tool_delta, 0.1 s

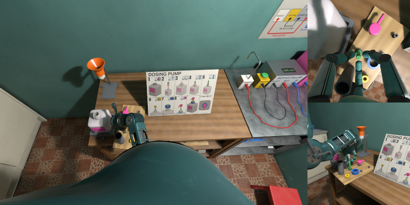R -189 792 345, -16 94 30, 98 18 -5, 23, tips 0 -20 152, 17 10 152, -17 10 152. Base. Head 8 58. Camera 878, 0 85 53, 100 0 0

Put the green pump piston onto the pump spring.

R498501508500500500501t500500500i500500499m500500499
